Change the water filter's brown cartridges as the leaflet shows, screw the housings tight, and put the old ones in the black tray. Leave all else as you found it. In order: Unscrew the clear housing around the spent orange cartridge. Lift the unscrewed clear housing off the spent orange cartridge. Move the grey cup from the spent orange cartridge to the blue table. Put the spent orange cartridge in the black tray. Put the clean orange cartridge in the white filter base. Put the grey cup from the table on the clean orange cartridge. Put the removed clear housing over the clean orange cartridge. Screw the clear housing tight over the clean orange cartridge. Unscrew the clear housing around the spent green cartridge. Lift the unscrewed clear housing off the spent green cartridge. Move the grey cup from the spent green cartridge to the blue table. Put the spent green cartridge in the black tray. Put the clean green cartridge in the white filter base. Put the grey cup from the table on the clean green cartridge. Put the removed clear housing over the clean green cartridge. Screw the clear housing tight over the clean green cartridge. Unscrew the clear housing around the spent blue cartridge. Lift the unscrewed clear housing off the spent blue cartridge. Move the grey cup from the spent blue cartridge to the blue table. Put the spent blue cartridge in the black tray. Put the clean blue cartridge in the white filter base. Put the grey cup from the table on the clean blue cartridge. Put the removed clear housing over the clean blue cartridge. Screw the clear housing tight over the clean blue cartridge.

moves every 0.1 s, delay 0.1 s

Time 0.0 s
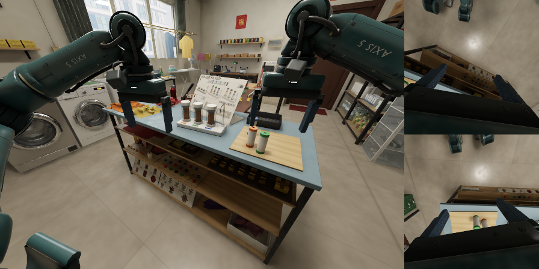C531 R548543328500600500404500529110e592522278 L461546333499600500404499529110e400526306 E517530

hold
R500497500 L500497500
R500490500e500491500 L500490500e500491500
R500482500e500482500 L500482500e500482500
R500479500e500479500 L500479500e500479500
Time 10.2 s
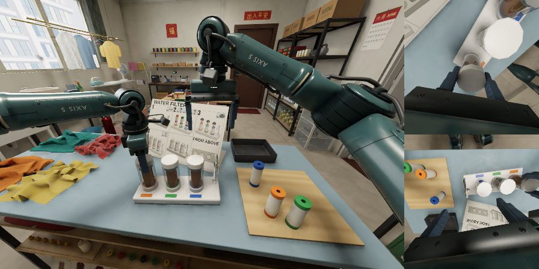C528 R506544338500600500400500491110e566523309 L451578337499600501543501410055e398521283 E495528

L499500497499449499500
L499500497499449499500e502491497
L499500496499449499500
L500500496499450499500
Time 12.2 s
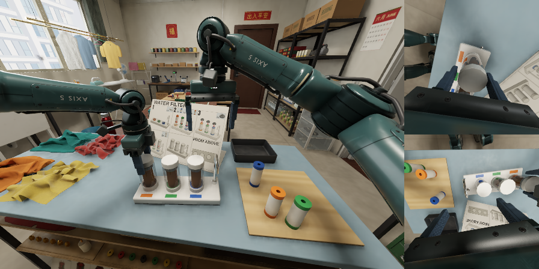C528 R506545338500600500400500491110e566523309 L450578337499600499494501600067e404508280 E495528

L500500500500503500500
L500500500500516500500
L500500500500530500500
L500500501500541499500
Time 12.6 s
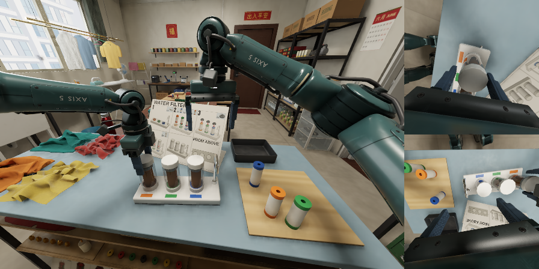C528 R506544338500600500400500491110e566523309 L450578337499600499505501600067e404509280 E495528

L500499501500548499500
L500500501500551500500
L500500501501551500500
L500500501501551500500
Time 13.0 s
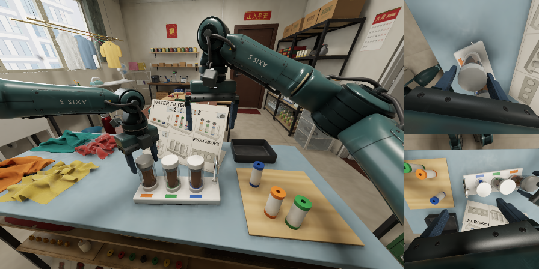C528 R506544338500600500400500491110e566523309 L450578337499600499568501574067e401514282 E495528

L500500500500550500500
L500500500500550500500
L500500501500551500500
L500500501500551499500e498506501
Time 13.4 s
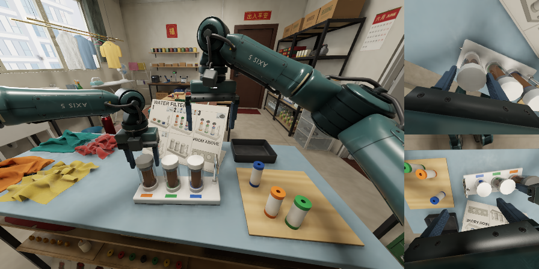C528 R506545338500600500400500491110e566523309 L450578337499600499600501506067e399518283 E495528

L500500500500551499500
L500499500500551500500
L500500500500550500500
L500500500500551500500
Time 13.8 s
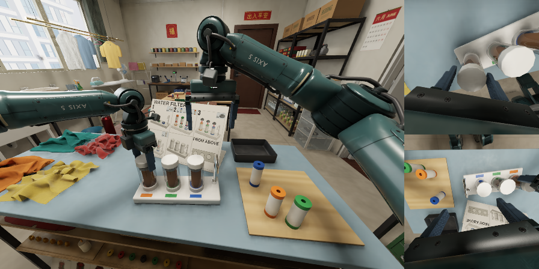C528 R506544338500600500400500491110e566523309 L450577337499600499575500433067e398521284 E495528

L500500500501551500500e498505501
L500500500500550500500
L500500500500550500500
L500500500500551499500
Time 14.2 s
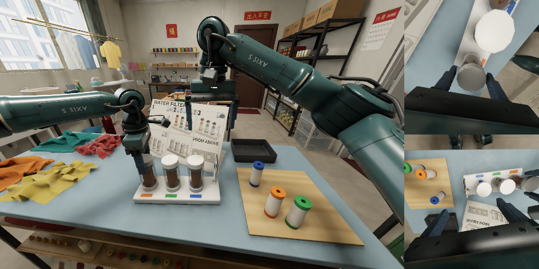C528 R506544338500600500400500491110e566523309 L450577337499600499506499400067e397524284 E495528

L499500500500551500500e499504501
L500500500500551500500
L501500500500550500500
L500500500500551500500
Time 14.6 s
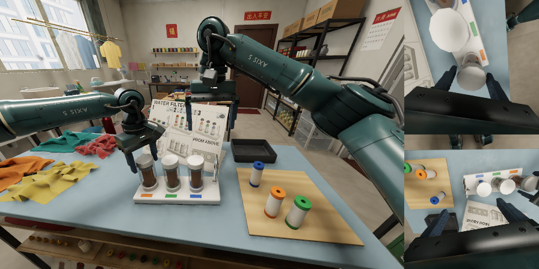C528 R506544338500600500400500491110e566523309 L450578337499600499434499424067e397527285 E495528

L499500500500548500500
L500500500500539500500
L500500500500525500500e500500500
L500500500500512500500
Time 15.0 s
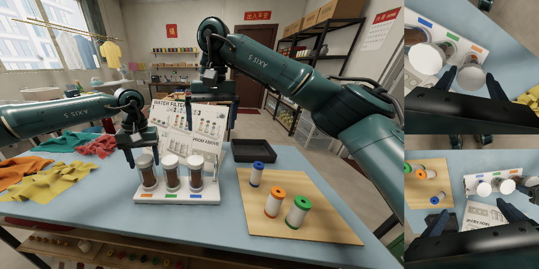C528 R506545338500600500400500491110e566523309 L450578337499600499401499484067e396530285 E495528

L500500500500504500500
hold
L500500500500500500460
L500500500500499500460
